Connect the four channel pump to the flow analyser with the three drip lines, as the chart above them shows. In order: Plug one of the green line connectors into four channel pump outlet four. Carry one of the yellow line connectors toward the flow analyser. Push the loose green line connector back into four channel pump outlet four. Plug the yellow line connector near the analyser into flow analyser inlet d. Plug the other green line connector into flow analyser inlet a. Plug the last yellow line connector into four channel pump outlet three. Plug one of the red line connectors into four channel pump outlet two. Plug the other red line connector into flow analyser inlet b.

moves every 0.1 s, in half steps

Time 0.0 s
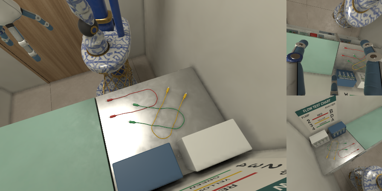C565 R394585341500600500600500499142t500418647i571541647m429541647e408551416

hold
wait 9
R500502500t500506500i495497500m505497500
Rt500512500i490494500m510494500
R500502500t500511500i490494500m510494500
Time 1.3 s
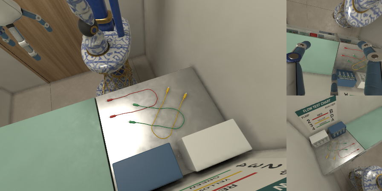C565 R394585341500600500600500499130t500427647i563536647m437536647e408551416

Rt500509499i491495499m509495499
Rt500506500i491495500m509495500
Rt500505500i490495500m510495500
Rt500506500i490494500m510494500
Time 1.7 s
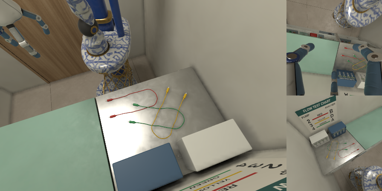C565 R394585341500600500600500499107t500436647i552530647m448530647e408551416

Rt500507500i490494500m510494500 B500506500
Rt500508500i490494500m510494500 B500516500
Rt500508500i490494499m510494499 B501526500
Rt500508500i490494495m510494495 B501535500
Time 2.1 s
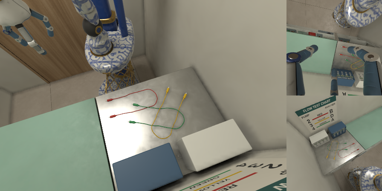C565 R402585341500600500600500499082t500445647i540523646m460523646e414551416

Rt500508500i490494490m510494490 B501541500
Rt500508500i489494487m511494487 B502542501
Rt500511495i490494491m510494491 B502540501
Rt500512491i490495495m510495495 B501535500
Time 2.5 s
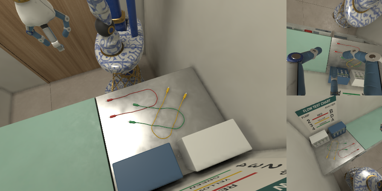C565 R420586340500600500600500499053t500458644i526515633m474515633e432551415

Rt500512489i493496499m507496499 B500526500
Rt500512490 B500515500
Rt500510494
Rt500507498
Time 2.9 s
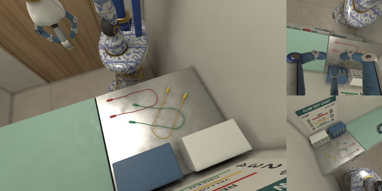C565 R425585340500600500600500499034t500472633i521512633m479512633e440551415

Rt500505500
Rt500495502i497498498m503498498
Rt500503498i490494494m510494494
Rt500503499i500499500m500499500
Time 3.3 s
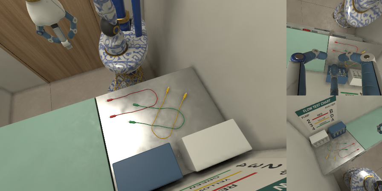C565 R425585340500600500600500499025t500474633i515509630m485509630e440551415

Ri503502502m497502502
Ri505503503m495503503
hold
hold
R507504497
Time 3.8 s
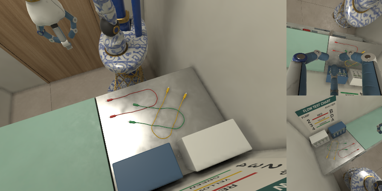C565 R425585340500600500600500499030t500477632i520511633m480511633e439551415

R515512492500504500500
R522526487502522498500
R527538484502540498500
R527544484503556496500
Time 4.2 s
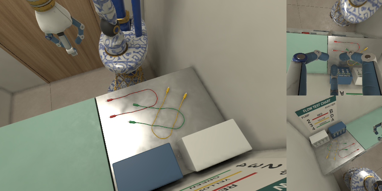C565 R430591338501600502599500483030t500477632i520511633m480511633e439551414

R527542484503566496500
R525540483503568494500
R523540483503568494500
R521538483501570494500
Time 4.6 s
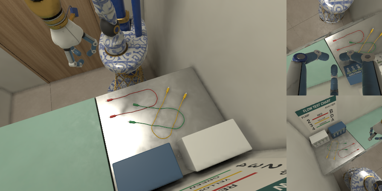C565 R436600334505600503578498437030t500477632i520511633m480511633e439552413

R521536483501570494500
R520534485499570494500
R521534483499570494500
R522534485499570494500
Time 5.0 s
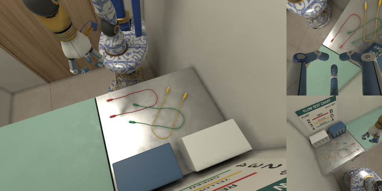C565 R440608330510600499534496406030t500477632i520511633m480511633e439552412

R521536483497570493500
R521534483495568493500
R521534483495568493500
R521534483495570495500
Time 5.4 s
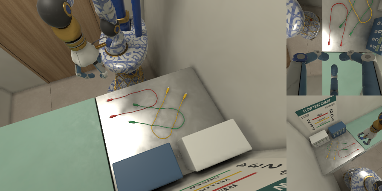C565 R445617326512599491482494402030t500477632i520511633m480511633e440552413

R521534483495570495500
R521534483495570495500
R521534483494570497500
R521532483494570499500
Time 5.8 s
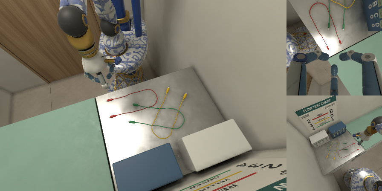C565 R450624322507598483434492425030t500477632i520511633m480511633e441551414

R523534483492570499500
R523534481492570499500
R523534479494570499500
R523534479494570501500
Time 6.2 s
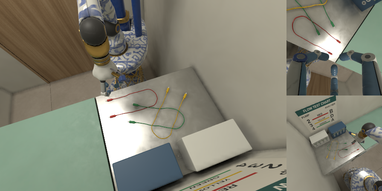C565 R454632318496597478405490470030t500477632i520511633m480511633e440552409

R523534479492570501500
R523534479492570503500
R524536477493570503500
R524536475495570503500e502524430
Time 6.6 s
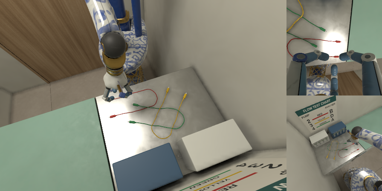C565 R459640313482596479403487522030t500477632i520511633m480511633e440555398

R522534477495568503500e509528426
R522532477495564505500
R521532479497558506500e531530442
R517532482497552504500e562524464
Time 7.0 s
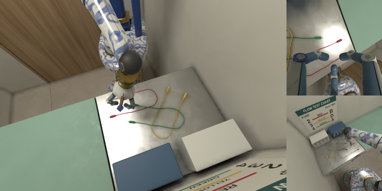C565 R463647308471595489426485565030t500477632i520511633m480511633e444561383

R514526484497544504500e593518487
R516518486497538504500e602522496
R514518486498536502500e598530496
R513526482499544504500e611552488
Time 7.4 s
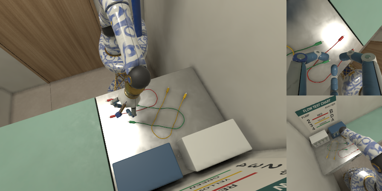C565 R466653305467594498450484585030t500477632i520511633m480511633e464567380

R516532476499554506500e629582474
R522536473499558506500e630614466
R520536471499558506500e613640456
R518536472499554504500e589664446
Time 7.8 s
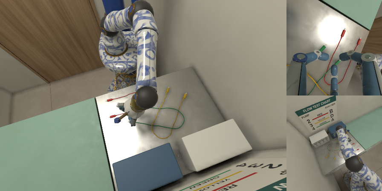C565 R470660300465593513491483598030t500477632i520511633m480511633e491591373

R516534476500540502500e554654451
R507528479500528502500e521642454
R502526484502524500500e493648449
R507532491e486618460
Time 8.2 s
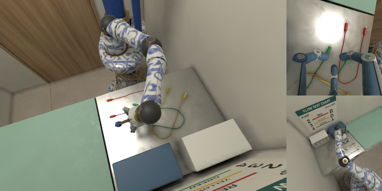C565 R474666296467592521516483597030t500477632i520511633m480511633e498624362

R505532495e488566482
R496516497500502498500e491530491
R492504499e495508493
hold
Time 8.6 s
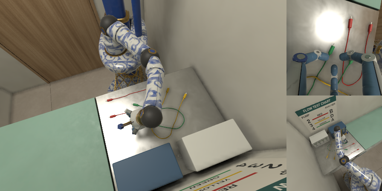C565 R475671295468592522517482597030t500477632i520511633m480511633e497633360

hold
hold
hold
hold
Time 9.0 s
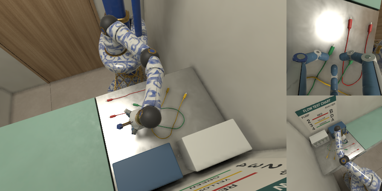C565 R475671295468592523517482597030t500477632i520511633m480511633e496633360

R498498500
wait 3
R498506500
R498514502
R495524503502502500500
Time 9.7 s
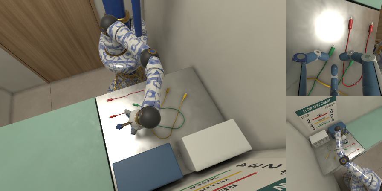C565 R474672295468592522517482597030t500477632i520511633m480511633e497634360

R495530505502504502500
R495532505
R497532504
R500530502
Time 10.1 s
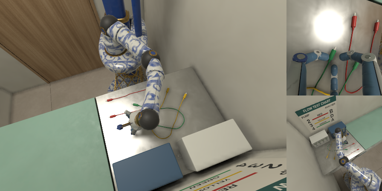C565 R473679296468592524519482596030t500477632i520511633m480511633e498638361

R502524502
R502514502
hold
Rt500499502m497501503
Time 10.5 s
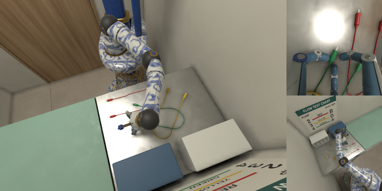C565 R473681296468592523519483597028t500478631i520511633m482511631e498639362

hold
Ri499500500m497500503
R500510502t500503502i496498500m501498502
R500508502m502498502
Rt500503502i496497500
R498506502t500502502i496497500m502498502
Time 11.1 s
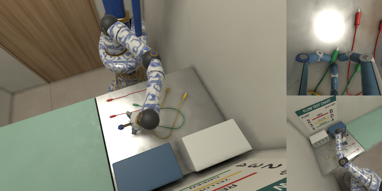C565 R474682296468592523519482597020t500482631i516509633m485510631e498639362

Rt500502502i496497500m502498502
Rt500502501i495498500m502498502
Rt500497501i500500499m502497501
Ri501500499m503497501
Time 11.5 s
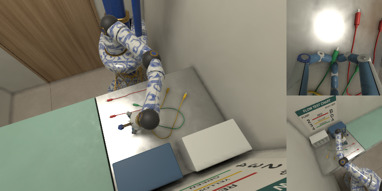C565 R474682297468592523519482597014t500484632i513508633m489508632e499639362

Rt500499501i499498499m499499501
R498506500t500502500i495496498m501498499
Rt500504499i491495495m504497496
Rt500506498i490493493m506495495
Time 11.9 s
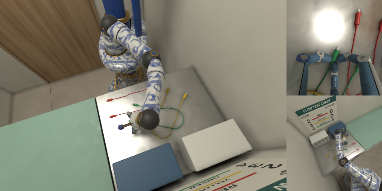C565 R474682297468592523519482597011t500484631i511509633m491507631e499639362

R500506500
hold
Ri495492495
hold
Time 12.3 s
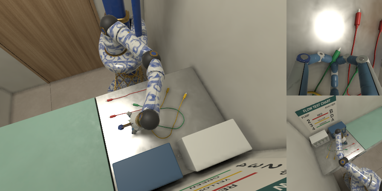C565 R473682296468592523519482597008t500485630i507509631m493505629e498639362

Re489538494
hold
hold
R500494500t500507498i494491494m506495496
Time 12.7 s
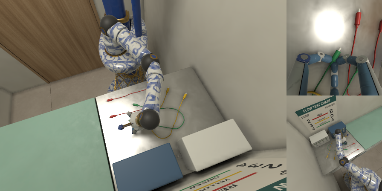C565 R474682296468592523519483597007t500485630i506509631m493505629e497643361

R500486500t500510495i490488489m510493492
R506476499500490500500t500510495i491489491m509494493e509476507
R514468500498476502500t500509496i493490493m507495495e525466522
R524468501495460505500m508495494
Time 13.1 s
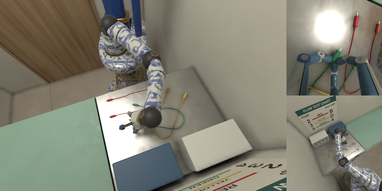C565 R475677296466592520511483598006t500485631i505509631m493504630e500639363

R531472498495448507500t500510495
R538476499493440507500m508496495
R540480500491436507500e558478573
R544482500489434506500i493490493m509495494
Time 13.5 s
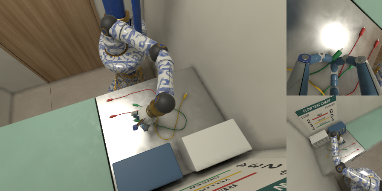C565 R482672295457590498469487594005t500486632i504509631m494503630e510636375

R546484501489432505500t500511493i491489491m510494492
R547488499490432503500t500513492i490488489m511494490
R549490497490432503500t500512493i491489491m510494492
R551492497488434500500t500510494i493490493m509495494
